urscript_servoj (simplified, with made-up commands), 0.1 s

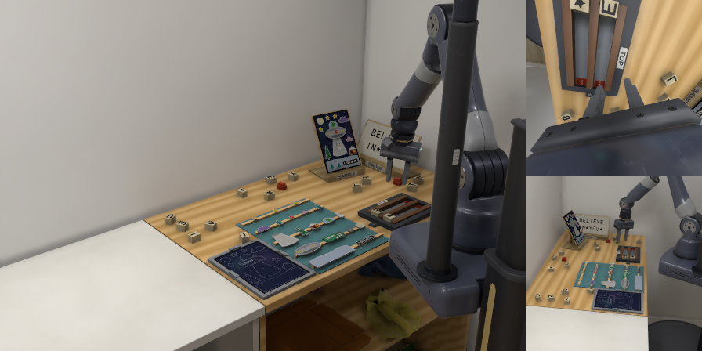R joints -1 37 101 3 39 34, 469 15 87, 5 3 -100, 58 81 6, 37. Torso joints 516. Base. Camera -1140 778 844, 90 -20 -39, -22 -98 -1
servoj([-0.0167, 0.6473, 1.7610, 0.0533, 0.6857, 0.6000])
rq_move(169)
set_torso([0.516])
set_base([0.000, 0.000, 0.0000])

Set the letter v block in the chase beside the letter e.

servoj([0.0925, 0.7147, 1.6350, 0.0568, 0.7172, 0.2315])
set_base([0.000, 0.000, 0.0002])
